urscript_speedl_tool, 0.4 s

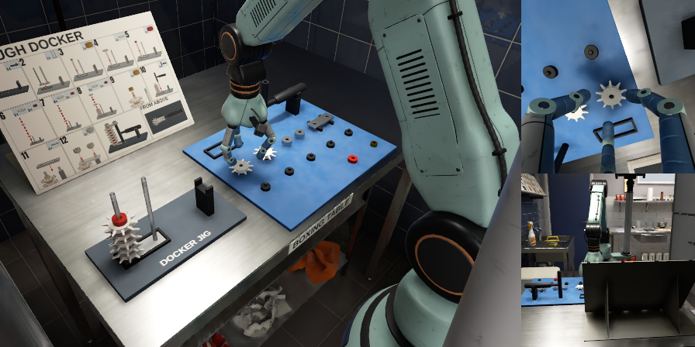R -15 530 701, 0 100 0, -99 0 15, 56, tips 0 -36 147, 31 18 147, -31 18 146. Base. Camera 598, 3 65 76, 100 -4 0

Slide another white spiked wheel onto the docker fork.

speedl(in_tool([0.001, -0.002, 0.052, 0.00, 0.00, 0.00]), a=5)
rq_move(155)
set_thumb([0.000, 0.000, 0.000])
set_index([0.000, 0.000, 0.000])
set_middle([0.000, 0.000, 0.000])
set_base([0.000, 0.000, 0.000])
